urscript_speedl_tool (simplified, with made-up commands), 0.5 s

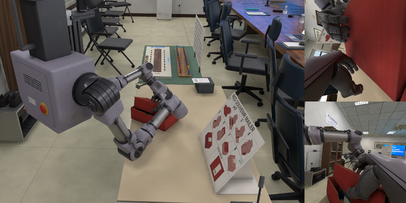R 16 763 1381, -60 66 45, 5 -53 85, 51, tips 14 14 124, 23 80 125, 5 81 125, -14 81 122, -35 81 109. L 82 817 1521, 41 87 28, -57 0 82, 40, tips 15 -19 124, 23 -74 125, 5 -74 125, -13 -75 122, -34 -75 110. Base. Camera 1664, 1 47 88, 100 -1 0

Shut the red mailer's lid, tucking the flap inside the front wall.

right: speedl(in_tool([0.000, -0.018, 0.011, -0.05, -0.04, -0.09]), a=5)
right: rq_move(122)
right: set_thumb([0.001, -0.002, 0.001])
right: set_index([0.000, 0.000, 0.000])
right: set_middle([0.000, 0.000, 0.000])
right: set_ring([0.000, 0.000, 0.000])
right: set_little([0.000, 0.000, 0.000])
left: speedl(in_tool([0.000, 0.000, 0.000, 0.00, 0.00, 0.00]), a=5)
left: rq_move(145)
left: set_thumb([0.000, 0.000, 0.000])
left: set_index([0.000, -0.002, 0.002])
left: set_middle([0.000, 0.000, 0.000])
left: set_ring([0.000, 0.000, 0.000])
left: set_little([0.000, 0.000, 0.000])
set_base([0.000, 0.000, 0.000])
